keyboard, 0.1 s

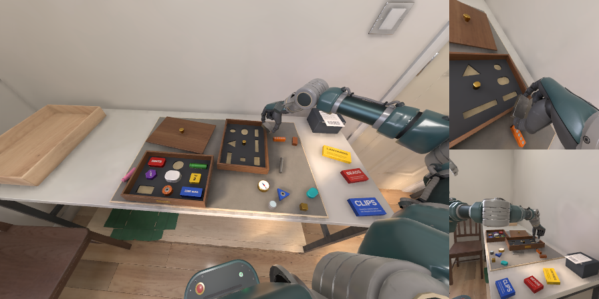R 191 423 504, -2 100 1, -48 -2 88, 33, tips 15 15 124, 15 80 126, 6 45 63, -10 42 56, -22 42 51. Base. Head -14 49. Camera 511, 0 76 66, 100 0 0

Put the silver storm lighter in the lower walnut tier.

> a21 f1 s11 q3 x15
